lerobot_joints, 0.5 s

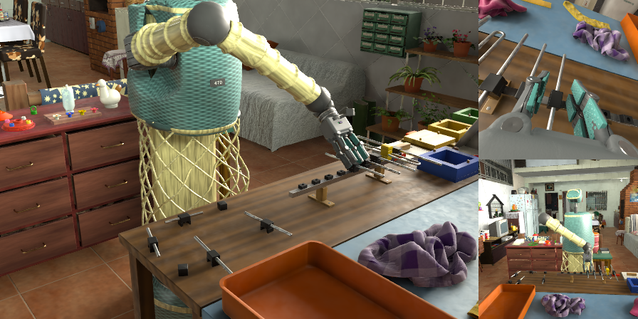R joints 108 3 58 110 45 69 118, 723 203 111, 75 10 -65, 13 -99 0, 43. Torso joints 635. Base. Camera 1850 -865 706, -80 47 -37, 50 87 0
{"j1.pos": 108.4, "j2.pos": 3.2, "j3.pos": 57.9, "j4.pos": 109.6, "j5.pos": 44.8, "j6.pos": 69.0, "j7.pos": 118.0, "grip.pos": 38, "t1.pos": 635.3, "forward.pos": 0.0, "left.pos": 0.0, "turn_left.pos": 0.0}

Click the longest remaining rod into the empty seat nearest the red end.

{"j1.pos": 109.4, "j2.pos": 4.0, "j3.pos": 58.4, "j4.pos": 110.6, "j5.pos": 45.6, "j6.pos": 69.1, "j7.pos": 117.6, "grip.pos": 38, "t1.pos": 635.3, "forward.pos": 0.0, "left.pos": 0.0, "turn_left.pos": 0.0}
